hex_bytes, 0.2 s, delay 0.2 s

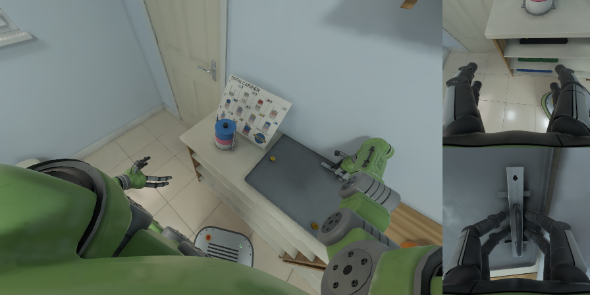R 639 746 344, 6 100 7, 68 -9 73, 30, tips 19 -23 147, 18 23 147, -18 22 147, -18 -23 147. L -303 633 299, 39 68 62, 77 13 -62, 126, tips 18 74 147, 18 -74 147, -18 -74 147, -18 74 147. Base. Camera 767, 0 83 56, 100 0 0

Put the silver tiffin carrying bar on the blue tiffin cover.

800800800800800800DCF8008128018008148018007EA80080082A7FF800800800800800800000800800800800800800800800800800800800800800800
